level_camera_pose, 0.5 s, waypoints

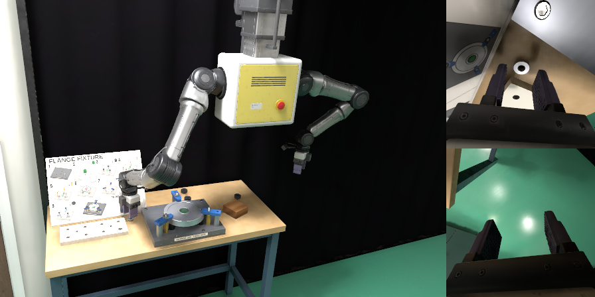R 450 769 1740, 0 100 0, 44 0 90, 66. L -365 916 1459, 0 100 0, 69 0 -72, 40. Base. Camera 945, 2 37 93, 100 -7 0
R613692685500600500544500590066 L409729615500600500569500428040 B500500500

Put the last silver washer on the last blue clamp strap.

L409736615500600500569500428040
